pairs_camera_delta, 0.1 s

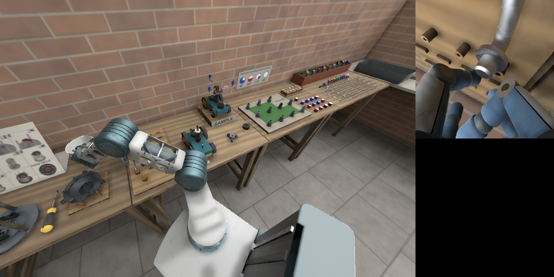R -466 55 856, 7 4 100, -100 -7 7, 21, tips 0 -20 158, -23 0 98, 0 20 158, -62 0 165. Base. Head -54 46. Camera 1560, 0 -69 -72

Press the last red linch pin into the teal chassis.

grip=+1 thumb thumb_x=+0 thumb_y=+0 thumb_z=+0 index index_x=+0 index_y=+0 index_z=+1 middle middle_x=+0 middle_y=+0 middle_z=+0 ring ring_x=+10 ring_y=+0 ring_z=-1 | base forward=+0 left=+0 turn_left=+0.0
